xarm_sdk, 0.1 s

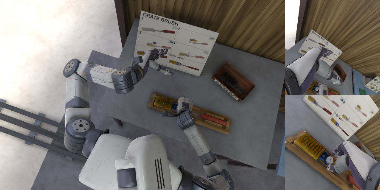R 431 -83 57, 0 -1 -100, 97 25 0, 20, tips 15 23 124, 15 71 125, 7 44 66, -10 42 57, -22 42 51. L 477 61 451, 44 -83 -35, -80 -54 27, 96, tips 15 12 123, 21 -106 124, 4 -106 125, -13 -107 122, -28 -104 102. Base. Camera 104 0 1300, 23 10 -97, 44 -90 1
right.set_servo_cartesian([431.0, -82.8, 56.6, 180.0, 0.6, 104.7])
right.set_gripper_position(174)
right.move_thumb(15.0, 22.9, 123.7)
right.move_index(14.8, 70.7, 125.4)
right.move_middle(6.9, 44.4, 65.7)
right.move_ring(-9.9, 42.1, 56.9)
right.move_little(-22.1, 41.5, 51.3)
left.set_servo_cartesian([477.0, 61.5, 451.3, 142.1, -63.6, -21.1])
left.set_gripper_position(850)
left.move_thumb(15.0, 12.0, 123.1)
left.move_index(21.1, -105.6, 124.2)
left.move_middle(4.0, -106.2, 125.3)
left.move_ring(-12.6, -106.9, 121.5)
left.move_little(-28.1, -104.4, 102.2)
base.move(0.0, 0.0, 0.0)

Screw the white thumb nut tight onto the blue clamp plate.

right.set_servo_cartesian([431.3, -82.8, 58.5, 180.0, 0.2, 133.6])
right.set_gripper_position(186)
right.move_thumb(15.0, 22.0, 124.7)
right.move_index(14.8, 71.4, 125.4)
right.move_middle(5.9, 44.5, 71.5)
right.move_ring(-9.9, 40.1, 61.6)
right.move_little(-21.0, 38.9, 56.5)
left.set_servo_cartesian([477.2, 61.7, 451.3, 142.0, -63.5, -21.0])
